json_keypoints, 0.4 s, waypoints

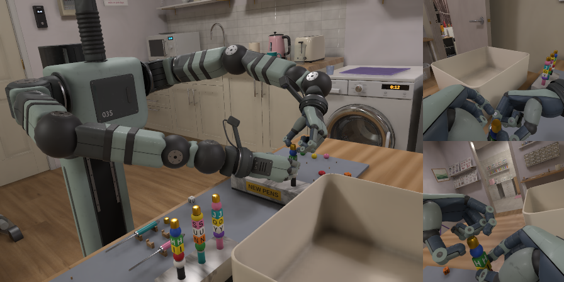R 662 102 108, 4 93 -37, 100 -4 0, 4, tips 13 26 104, 14 47 106, 5 38 52, -8 37 46. L 660 101 143, -34 -63 -70, -88 47 1, 17, tips 14 -19 91, 14 -59 92, 5 -37 62, -8 -34 55. Base. Camera 1002 -510 410, -66 68 -32, 74 67 -8
{"right": {"points": [657.5, -9.1, 152.9, 650.3, 102.6, 107.9, 674.1, 101.6, 108.0], "thumb": [12.9, 26.2, 103.6], "index": [14.4, 46.9, 105.6], "middle": [5.5, 38.3, 51.8], "ring": [-8.3, 36.5, 45.6]}, "left": {"points": [701.0, 176.0, 227.1, 644.2, 109.6, 142.8, 676.7, 92.3, 142.5], "thumb": [14.4, -18.7, 90.8], "index": [14.2, -59.2, 91.6], "middle": [5.3, -37.0, 61.8], "ring": [-8.4, -33.8, 55.1]}, "base": [0.0, 0.0, 0.000]}

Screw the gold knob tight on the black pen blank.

{"right": {"points": [657.1, -9.9, 152.7, 651.9, 101.7, 107.9, 671.9, 100.9, 108.0], "thumb": [14.6, 44.5, 96.9], "index": [16.9, 28.3, 97.0], "middle": [5.4, 38.2, 51.9], "ring": [-8.3, 37.0, 46.0]}, "left": {"points": [668.7, 188.0, 230.7, 643.9, 104.2, 146.5, 680.4, 101.7, 146.3], "thumb": [14.6, -18.1, 90.6], "index": [14.2, -59.3, 91.6], "middle": [5.3, -37.0, 62.0], "ring": [-8.4, -33.3, 54.8]}, "base": [0.0, 0.1, 0.000]}
